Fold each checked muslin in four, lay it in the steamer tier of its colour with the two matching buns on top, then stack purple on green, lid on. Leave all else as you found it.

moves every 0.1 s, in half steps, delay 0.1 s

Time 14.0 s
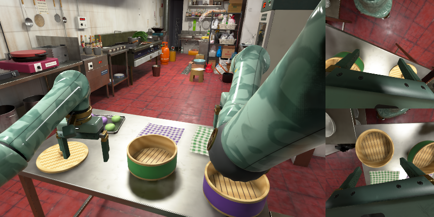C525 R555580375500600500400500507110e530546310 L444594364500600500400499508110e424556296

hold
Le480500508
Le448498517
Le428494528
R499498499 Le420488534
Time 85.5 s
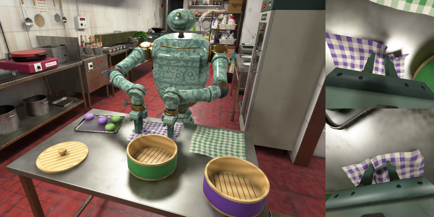C525 R470638474500600500529500596031e429575533 L511637461499600499470499405026e576584494

R503506500500500500490 L504506502501500499490
R501506501501500499490 L503506500503500500492
R501506501501500499490 L501506501503500500492
R501506501500500500492
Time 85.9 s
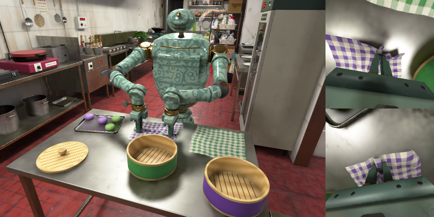C525 R470638474500600500529500596013e429575533 L511637461500600499470499405007e576584493

R501506501500500500494 L501508501501500499495
R500506503501500499495
R499506501
hold
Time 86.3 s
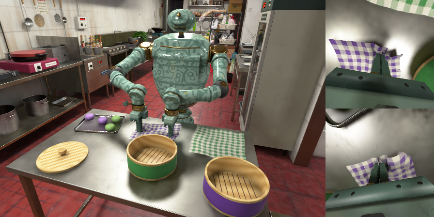C525 R470638474500600500529500596004e429575533 L511637461500600499470499405002e576584493

hold
R497488497 L500486497
R496466493501502501500 L499466493
R496442487 L498444486500498500500
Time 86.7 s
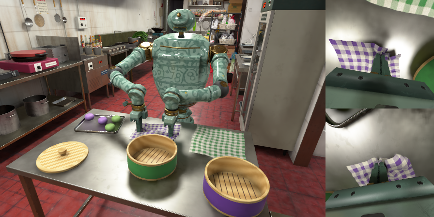C525 R470636473501600501529499596002e428573532 L511635460500600500470500405002e576582493

R497428484499502501500 L497428484
R494422478 L494420478
R491418473 L491418473501500499500
R490414471 L492414470
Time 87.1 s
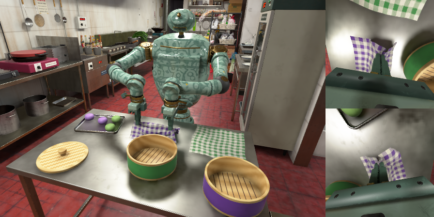C525 R469621469500600500530500595002e429564529 L510620456500600500470500404002e573572489

R489416470 L490416468
R488442463499500501500 L489442461496500501500
R486476461494500503500 L488476460493500504500
R494516481486500505500 L495516480487500504500
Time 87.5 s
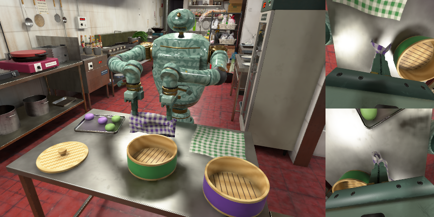C525 R467606461499600499530501595002e433557526 L508605449499600499471499404002e567563489

R501542507480500508500 L502542509480500505500
R508548530480500508500 L508550530478500506500
R514544539481500506500 L514546539481500506500
R514536539484500503500 L514538539486500505500
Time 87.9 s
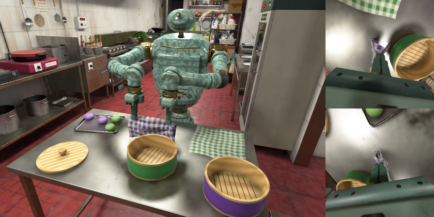C525 R467614463495599486530515594002e426563531 L508613451496599485471485406002e577572489

R510528534489500502500 L510528534490500504500
R505516520 L506516522
hold
R501500501
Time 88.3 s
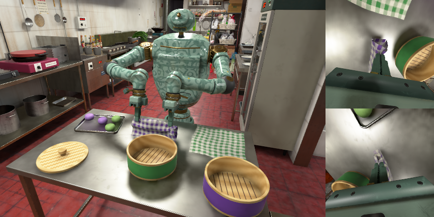C525 R469619469493597479529522593002e423566534 L510618456493598479472478407002e582576490

hold
hold
hold
hold
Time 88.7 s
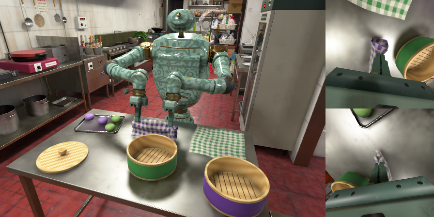C525 R469619469493598479529522593002e423566534 L510619456493598479471478407002e582576490

hold
hold
R501500504499500501500 L501500504
R503508516494500503500 L506508516494500503500
R508518530490500504500 L510518529489500502500
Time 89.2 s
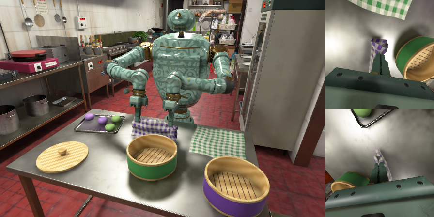C525 R469620469493597478529523593002e422567535 L510619457493597479471478407002e583577490

R513526545486498505500 L513526545486500502500
R516530553486498505500 L516530550484500503500
R515530549486500505500 L515532549484500503500
R513530545486500505500 L514530542486500505500
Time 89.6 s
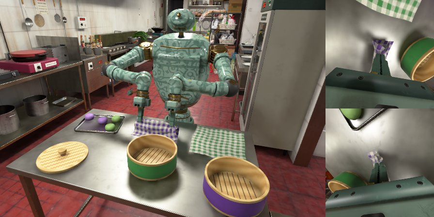C525 R472626479490594468528534590002e418571540 L513625466490594468472466410002e590583492

R511528542486500505500 L514528539486500505500
R511528539488500505500 L512528540487502504500e520534519
R511524536490500504500 L511524536489500502500
R510520529490500504520 L510520529490500504520
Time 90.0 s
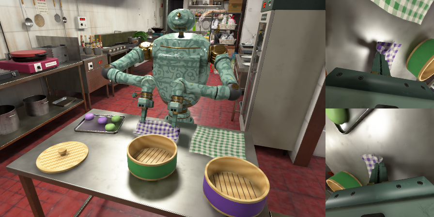C525 R475632488487590459526544586002e417577544 L516631475487590458473456414002e595590496

R505512517 L506510516
L503504506
R501500501500500500500
R501500504 L501500504
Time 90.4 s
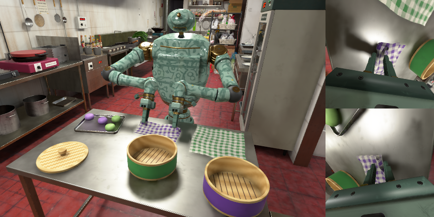C525 R475634490486588455526547584022e417578544 L517633478486588455474453416022e596591497

R506500519504500499500 L506500519503500497500
R510500534510500496500 L511500533510500496500
R513494545514500495500 L513494545514500495500
R513486545519500494500 L515486546519500494500
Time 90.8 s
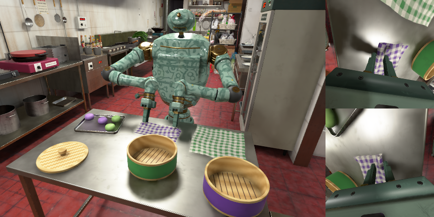C525 R477634496487591459527542587022e416578545 L518633482487591459473458414022e597591497

R507464531526500493500 L508464530524500491500
R499442517530500492538 L499444511529498490538
R488444511524500491500 L492448500526488493500
R481460512516500494500 L487466495517476498500
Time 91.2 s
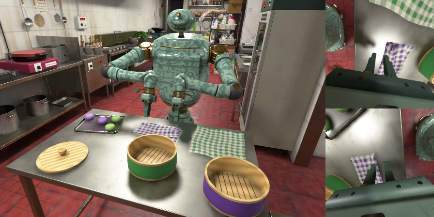C525 R478625502492597477528525593046e414569543 L519625488493597476472475407046e593582492

R475474514509500498500 L485480495508468500500
R472480517504498499500 L485486495504466502500
R471484518504498499500 L482490495506466503500
R468484518504500499500 L481490493506464503500
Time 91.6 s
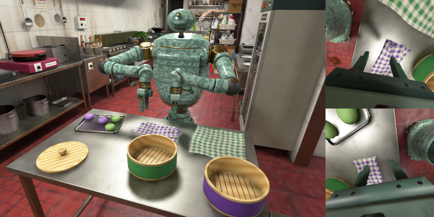C525 R472620505495598483528518594060e409565548 L516621486497598482495482402060e588577490

R468486518506500500500 L482492495504464502500e476488497
R466486520506500500500 L482492495503464503500
R466484520504498499500 L481494493503466503500
R468484521506498497500 L481492493504466502500
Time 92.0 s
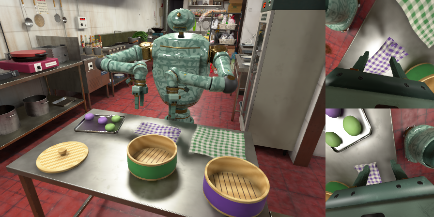C525 R465617509495599486528514595060e404562555 L512620485500599485523485404060e583574489

R468486521 L481492493506464503500
R466486520504500499500 L481492493504464504500
R468484518504500499500 L482492495503466503500
R468484518504500499500 L480492496504466502500
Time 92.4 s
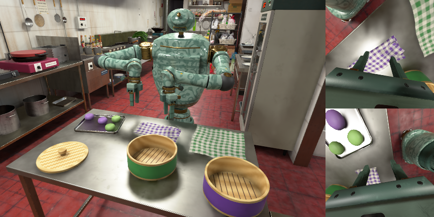C525 R457614513497599490527511596060e399559562 L507618483501599489548490413060e578570488

R468486521506498500500 L481492493504464502500
R468486521506498500500 L479492495506464503500e479492500
R466484520504500499500 L481492493504466504500e482494501
R466484520504500499500 L482492495503466503500e482490501
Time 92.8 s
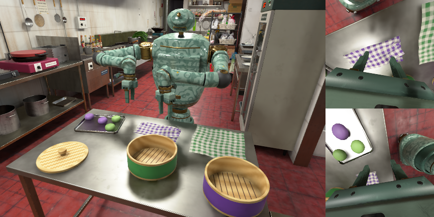C525 R450611517498600493526507596060e396557570 L503617482502600493569494428060e573567488

R466484520504500499500 L480490496504464502500e480488502
R469486520504500499500 L479492495504464502500
R468486521506498497500 L481492493503464503500
R468486521506498497500 L481492493503466503500
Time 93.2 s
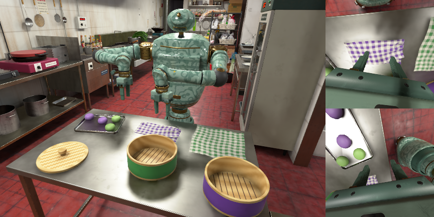C525 R443608521499600497526504596060e394555578 L498615481502600497586497450060e569565488

R469486517504500499500 L482492495503468503500
R475488514503500500500 L483494496503474503500
R487492509 L490496498503484503500
R496496504
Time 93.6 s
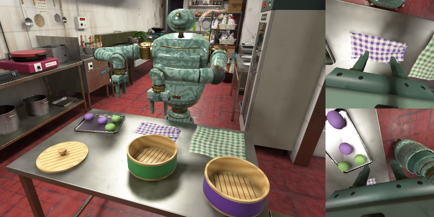C525 R436605525500600499526501597060e393553583 L495614479500600499595499469060e566563489

hold
hold
L501500499
L497510484
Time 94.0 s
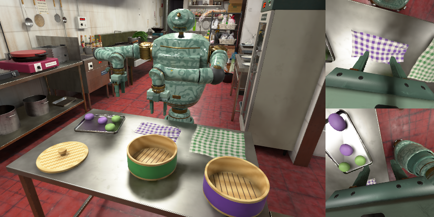C525 R436605525500600500526501597060e393553583 L495614479500600500596500470060e566563489

L492524470
L489548464500502500500
L489568467
L494570481
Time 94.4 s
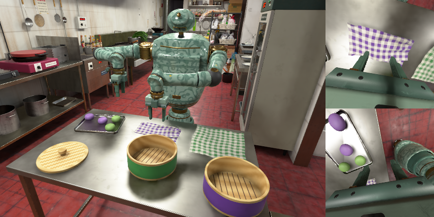C525 R436605525500600500526501597060e393553583 L493624472500600500595500470060e562569491

L497562494
L501550499
L501540501
L500524503500500500500
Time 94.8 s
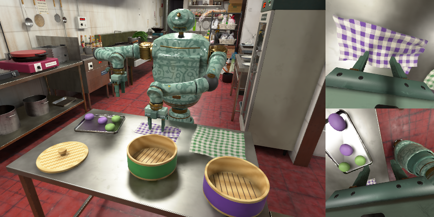C525 R436605525500600500526501597060e393553583 L492634471500600500595500470060e561574493

L501512501
L500506500
L500506500
L501506501
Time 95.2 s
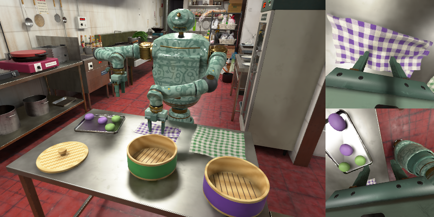C525 R436605525500600500526501597060e393553583 L492637471500600500595500470060e560576494

L501508501500500500490
L501506501500500500490
L503506503500500500490
L504506504501500499490
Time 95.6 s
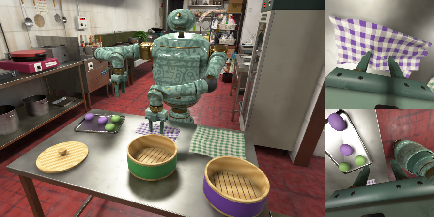C525 R436605525500600500526500597060e393553583 L492637471500600500595500470050e561576494

L503506506501500499490
L503506506500500500490
L504506504500500500490
L503506503501500499490
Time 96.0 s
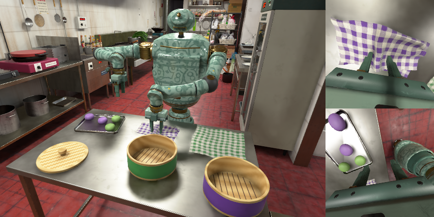C525 R436605525500600500526501597060e393553583 L492637472500600500595500470038e561576494

L503506503501500499490
L501506501500500500490
L501506501500500500490
L501506501501500499490
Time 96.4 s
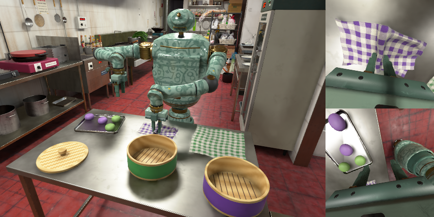C525 R436605525500600499526501597060e393553583 L493637472500600500595500470019e561576494

L501506501501500499491
L501506501500500500494
L501506501500500500494
L500496500500500500494
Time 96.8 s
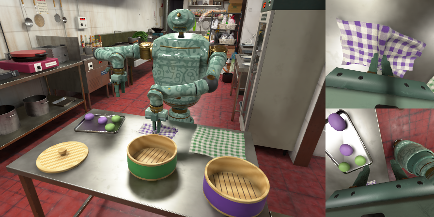C525 R436605525500600499526501597060e393553583 L493637472500600500595500470011e561576494

L500482500500500500494
L501464501500500500495
L501434504
L503410500
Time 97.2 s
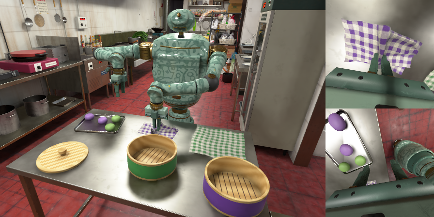C525 R436605525500600500526501597060e393553583 L492629472500600500595500470010e562572492

L510402493
L520404487
L539416478501496499500
L560432468501492499500
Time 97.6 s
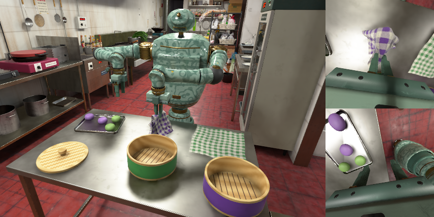C525 R436605525500600500526501597060e393553583 L497609469500600500596500471010e567560488

L576448458501490499500
L582462453500488500500
L583470452500488500500
L584470453501490499500
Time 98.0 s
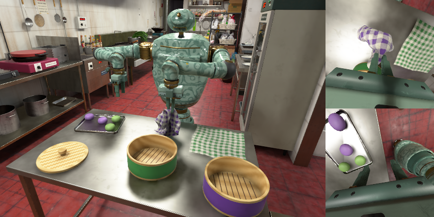C525 R436605525500600500526500597060e393553583 L514600460500600500598500479010e582554485

L586470452501490499500
L585470450500490500500e557490500
L583470452500490500500e551492502
L583472452499488499500
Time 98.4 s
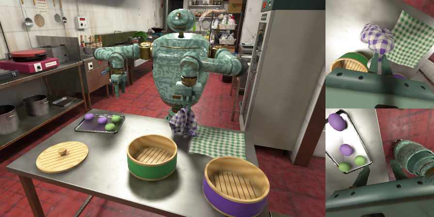C525 R436605525500600500526500597060e393553583 L533594449500600500599500487010e594551485

L584470453499488499500
L579472456500490500500
L564476464500492500500
L545484475
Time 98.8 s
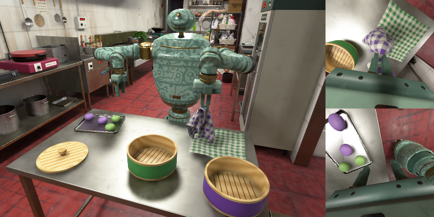C525 R436605525500600500526501597060e393553583 L549588440500600500600500494010e603548487

L523492487499498499500
L507496496
hold
hold
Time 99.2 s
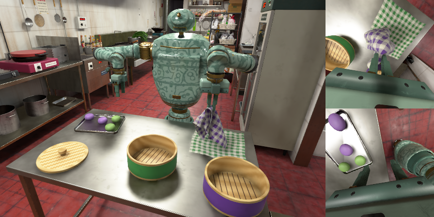C525 R436605525500600500526500597060e393553583 L552587438500600500600500495010e604547487

hold
hold
B501500500
B503501498
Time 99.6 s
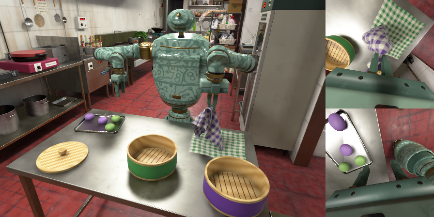C525 R436605525500600500526501597060e393553583 L552587438500600500600500495010e604547487

B506503497
B508504496
B511505495
B513506493
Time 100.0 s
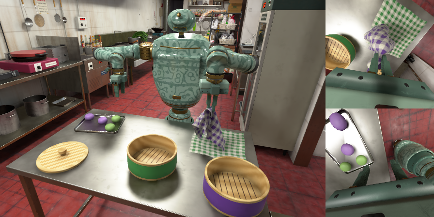C525 R436605522500600500527501596060e393553581 L551587434500600500600500494010e603547482

B515506492
B517507491
B519508490
B521509489
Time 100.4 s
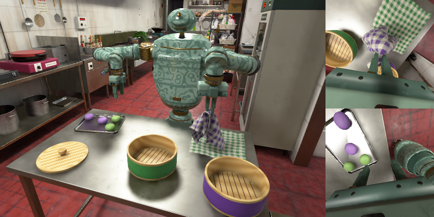C525 R435605517500600499529501596060e394553577 L547587426500600500600500491010e601547472

B522509489
B524510488
B524511488
B524511487
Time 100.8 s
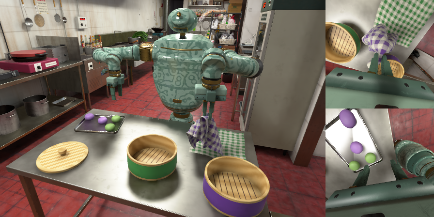C525 R434605509500600500533500594060e395553571 L543587414500600500599500488010e598547459

B525510487
B525510487
L500500500 B525510488
B524511488
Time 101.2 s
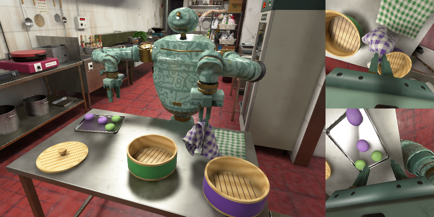C525 R432605502500600500536500593060e395553565 L537587402500600500599500484010e594547445

B524510488
B522510488
B521509489
B520508490
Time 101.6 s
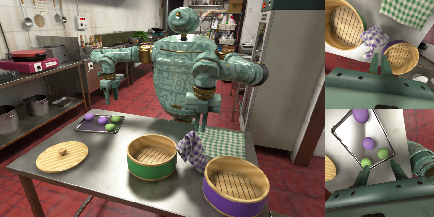C525 R430605495500600500540500592060e396553559 L532587392500600500598500480010e590547432

B518507491
B516507492
B514506493
B512505494
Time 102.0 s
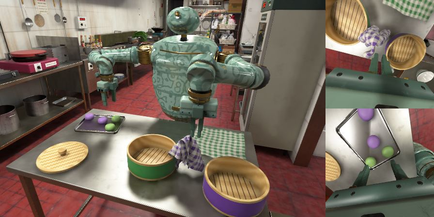C525 R428605490500600500542500591060e396553556 L528587385500600500598500478010e587547425

B509504495
B507503496
B504502498
hold
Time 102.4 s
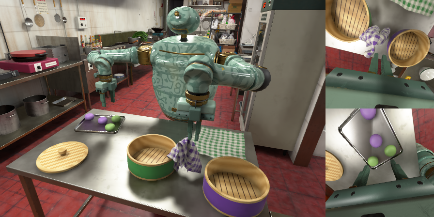C525 R428605488500600500543500590060e396553553 L525587381500600500597500477010e585547419

hold
hold
hold
hold
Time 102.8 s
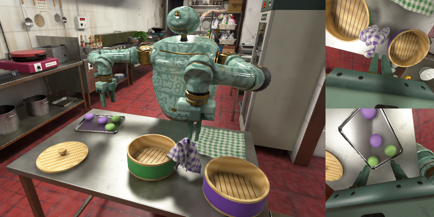C525 R428605488500600500543501590060e396553553 L526587381500600500597500477010e585547419

hold
L497520494
L499542484
L515558478
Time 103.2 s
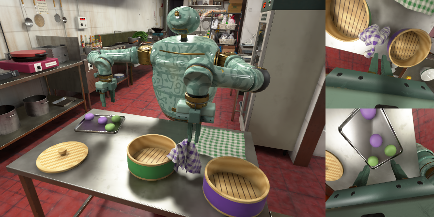C525 R428605488500600500543501590060e396553553 L525592379500600500597500477010e584550419

L535562476
L555552477
L566538481
L572534484
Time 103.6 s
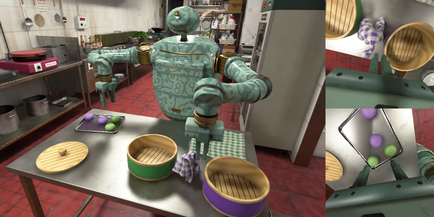C525 R428605488500600500543501590060e396553553 L536603374500600500597500477010e591557420

L570536485501500501500
L562538487503500506500
L552542488502500509500
L547544490501500510500
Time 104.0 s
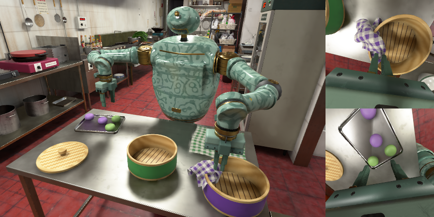C525 R428605488500600500543501590060e396553553 L549612371496600501597504477010e601562422

L546546491502500511500
L543542491502500511500
L543538491502500511500
L541532492501500510500
